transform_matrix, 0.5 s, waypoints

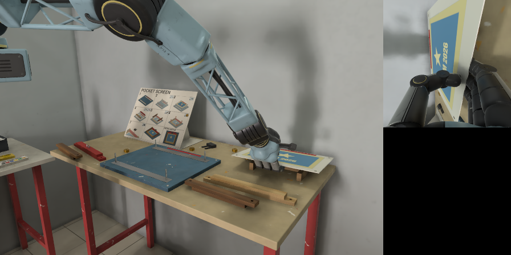R 911 -267 72, 75 32 -57, -53 -23 -82, 0, tips 0 15 143, 30 24 181, 0 24 181, -30 24 181. Camera 168 -948 433, 48 84 -25, 86 -50 -2
matrix: 0.394 -0.526 0.754 0.911 -0.919 -0.229 0.320 -0.267 0.004 -0.819 -0.574 0.072; gripper: 0.000; thumb: 0.000 0.015 0.143; index: 0.030 0.024 0.181; middle: 0.000 0.024 0.181; ring: -0.030 0.024 0.181

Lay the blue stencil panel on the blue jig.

matrix: 0.401 -0.535 0.743 0.847 -0.916 -0.242 0.320 -0.217 0.008 -0.809 -0.587 0.122; thumb: 0.000 0.020 0.144; index: 0.030 0.020 0.180; middle: 0.000 0.021 0.181; ring: -0.030 0.021 0.181
